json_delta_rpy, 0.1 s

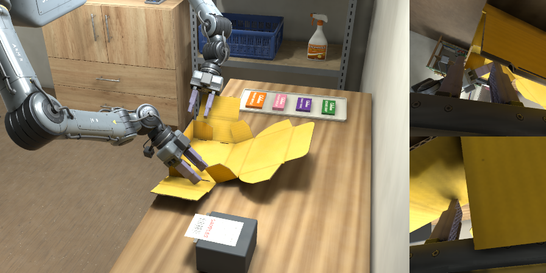R 465 -64 34, 72 0 -70, 0 100 1, 52. L 397 148 103, -7 -75 -66, 98 8 -19, 40. Base. Camera 806 -1051 784, -26 81 -52, 95 30 -2

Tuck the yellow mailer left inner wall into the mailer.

{"left": {"position": {"x": 12.6, "y": 4.6, "z": 8.0}, "rotation": {"roll": 0.7, "pitch": 5.6, "yaw": 3.1}, "grip": 0.39}}
